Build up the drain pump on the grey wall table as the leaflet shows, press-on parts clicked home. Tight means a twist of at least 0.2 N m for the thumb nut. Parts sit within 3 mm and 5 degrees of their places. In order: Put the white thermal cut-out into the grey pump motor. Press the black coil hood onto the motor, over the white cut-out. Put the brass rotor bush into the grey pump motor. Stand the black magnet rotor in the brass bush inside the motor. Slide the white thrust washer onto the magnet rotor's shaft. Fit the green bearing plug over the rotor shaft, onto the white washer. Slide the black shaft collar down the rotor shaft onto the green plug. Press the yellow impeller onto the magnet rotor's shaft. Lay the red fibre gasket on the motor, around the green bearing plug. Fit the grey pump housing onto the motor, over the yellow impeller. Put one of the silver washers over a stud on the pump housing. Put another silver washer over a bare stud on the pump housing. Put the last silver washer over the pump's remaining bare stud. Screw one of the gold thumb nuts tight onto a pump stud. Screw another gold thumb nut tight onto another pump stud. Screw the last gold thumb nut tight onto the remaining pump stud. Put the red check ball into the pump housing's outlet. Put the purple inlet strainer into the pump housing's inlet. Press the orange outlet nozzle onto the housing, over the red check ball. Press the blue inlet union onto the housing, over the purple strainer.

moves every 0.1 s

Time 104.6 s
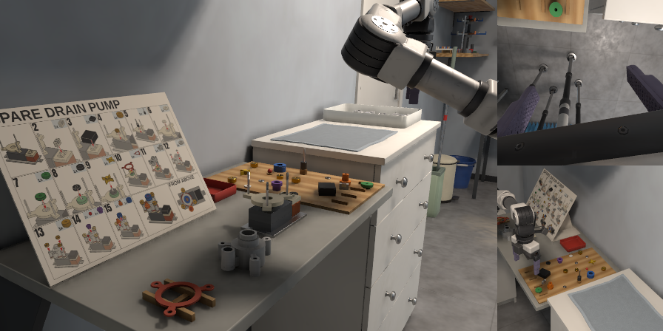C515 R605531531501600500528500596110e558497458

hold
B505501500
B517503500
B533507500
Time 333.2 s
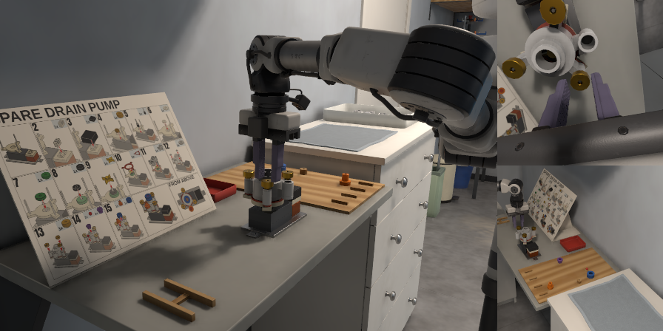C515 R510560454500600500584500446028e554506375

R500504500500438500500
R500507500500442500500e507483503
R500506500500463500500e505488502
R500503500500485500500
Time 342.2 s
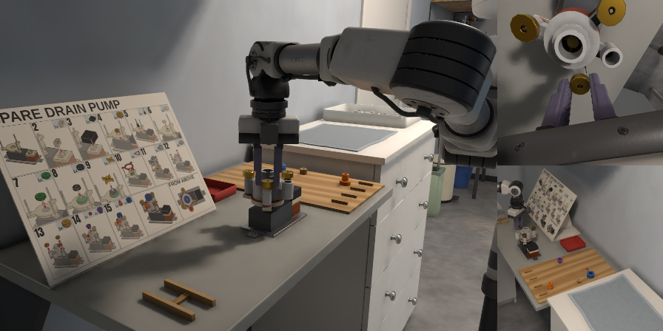C515 R510563454500600500599500488023e554506375

R500500500500558500500
R500500500500558500500
R500499500500557500500e491524499
R500499500500557500500
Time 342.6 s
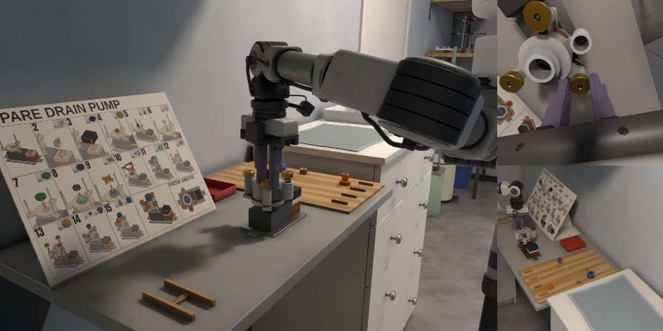C515 R510563454500600500558500418023e550515374

R500499500500558499500e495512500
R500499500500558500500e498502502
R500499500500558500500e499501501
R500499500500558500500e500498501
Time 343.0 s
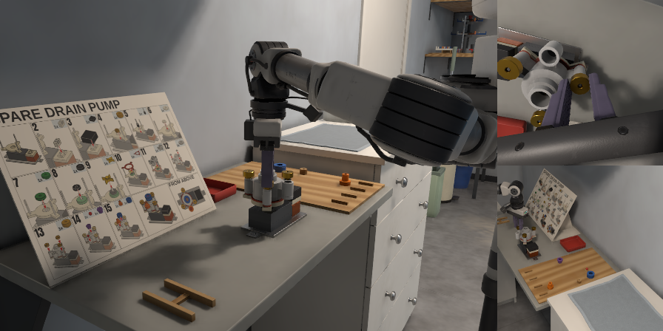C515 R510563454500600500479500402023e549519374

R500499500500558500500
R500499500500559500500e501497500
R500500500499559500500e500497501
R500500500499559500500e501496500
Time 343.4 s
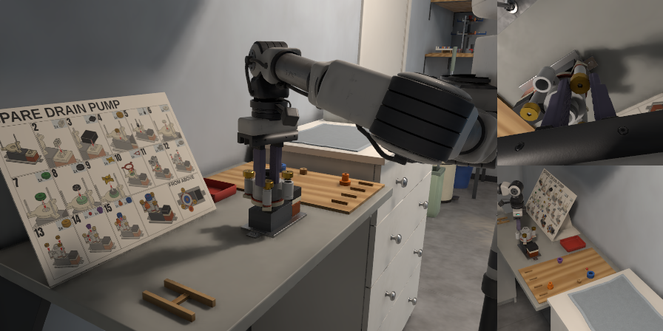C515 R510563454500600500414500450024e549518374

R500500500500559500500e500501500
R500500500500558499500e499502500
R500500500500559500500e501498500
R500500500500559500500
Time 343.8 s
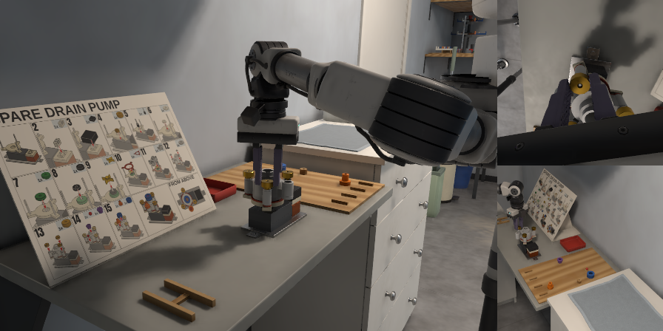C515 R510563454500600500405500531024e549518374

R499500500499559500500e501496500
R500500500499559500500
R499500500500555500500e497507501
R500500501500536500500
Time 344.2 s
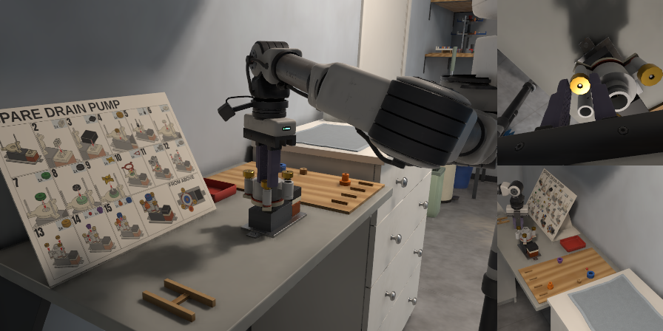C515 R510563454500600500457500590024e549520374

R500500500500515500500
hold
hold
R500500500500513500500e504488500
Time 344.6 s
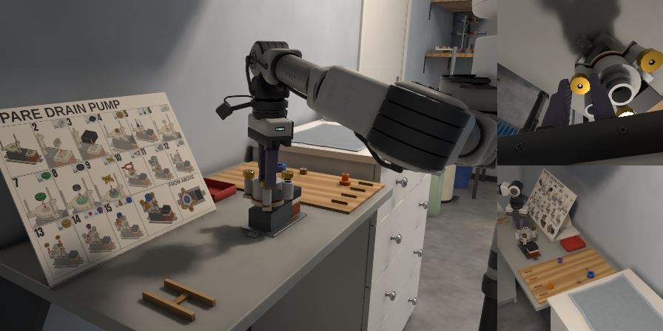C515 R510563454500600500469500595023e548521374

R500500500500525500500
R500500500500521500500
hold
hold
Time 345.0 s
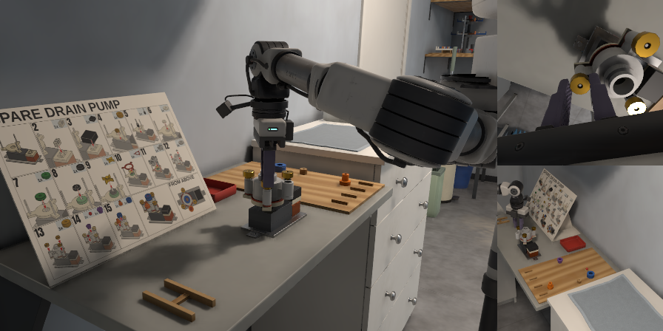C515 R510563454500600500493500600024e549519374

hold
R500500500500501500510
R500500500500501500505
hold
hold
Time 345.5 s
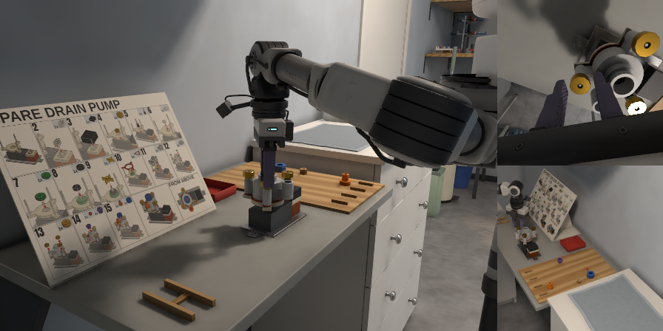C515 R510563454500600500493500600029e549519374

hold
hold
R500496500
R500488500
R500478506500500500497e498483507
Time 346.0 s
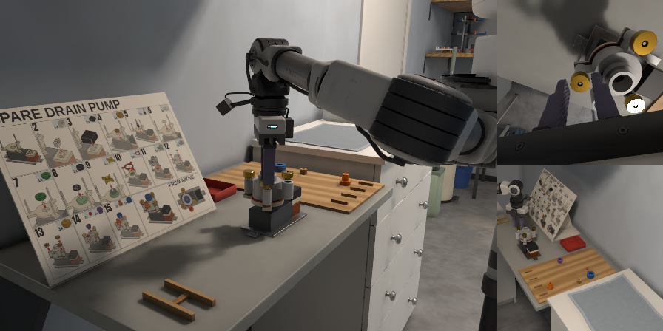C515 R510562454500600500494500600028e549518374

R501470515e492477514
R502473530
R503486544
R504500554
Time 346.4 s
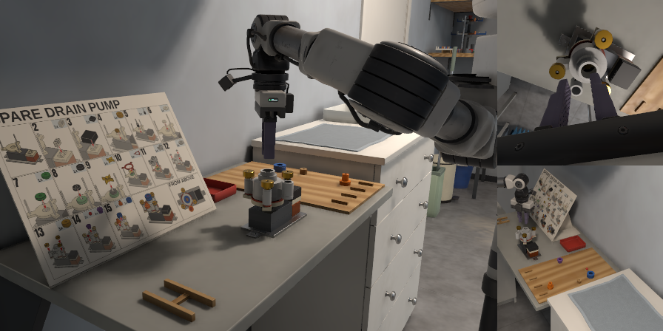C515 R511551466500600500494500600025e542509383

R504507556
R504510557
R504511556
R504511556
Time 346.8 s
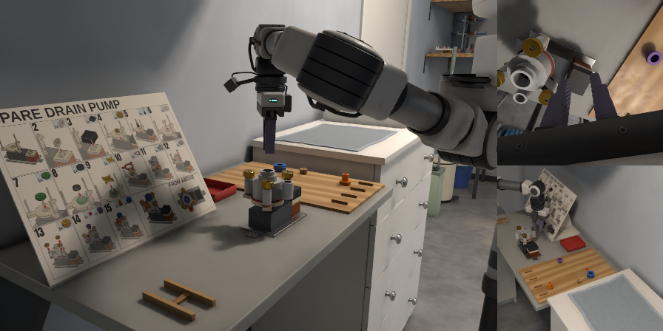C515 R512554486500600499494501600025e529506401

R503511556
R504510557
R504510557
R504511557
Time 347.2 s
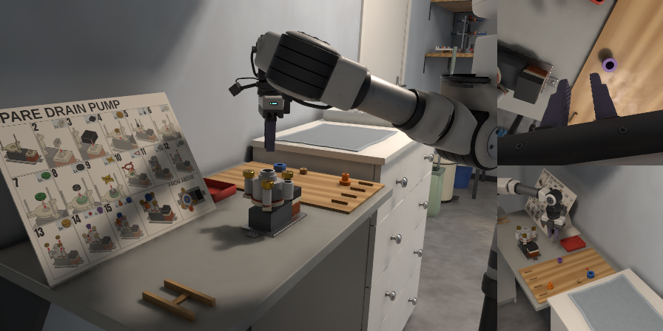C515 R514559513500600499494501600025e520506423

R503511556
R503511556
R503511556
R504513556
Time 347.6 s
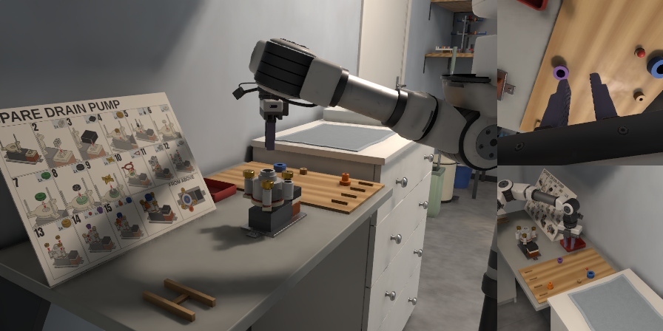C515 R516563537500600499494501600025e517508447

R504515555
R503521550
R502528542
R501530528
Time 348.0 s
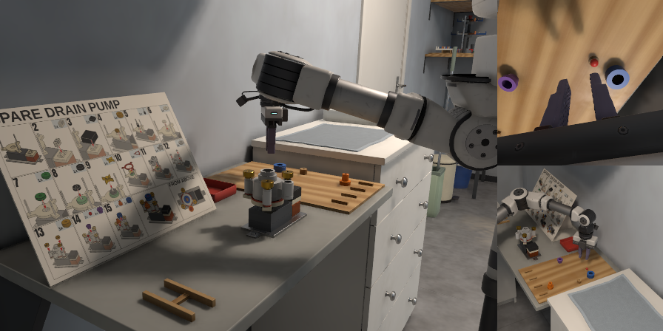C515 R517572558500600499493501600025e518514468

R500526513
R499517503501500500500
R499508500
hold
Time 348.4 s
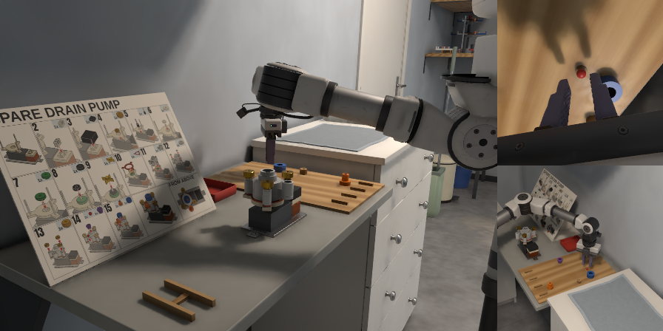C515 R517579561500600500493500600025e518518471

hold
hold
R500508500
R500515501
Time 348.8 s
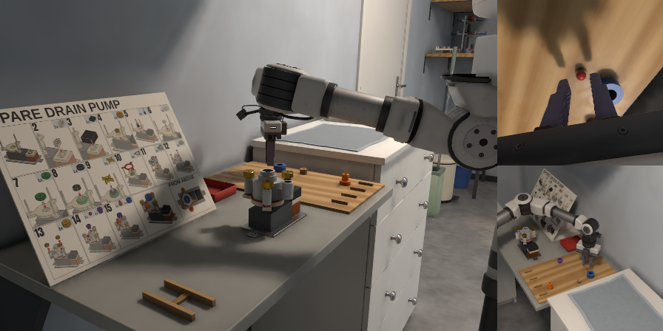C515 R517582561500600500493500600025e518518471

R500518501
R500514501
R500508500
R500503500
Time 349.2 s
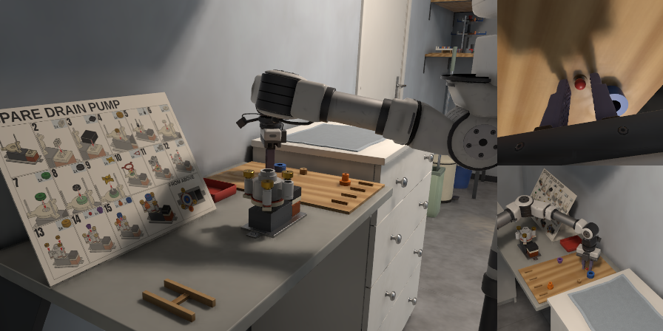C515 R517587561500600500493500600025e518521471

hold
R500500500500500500481
hold
hold
hold
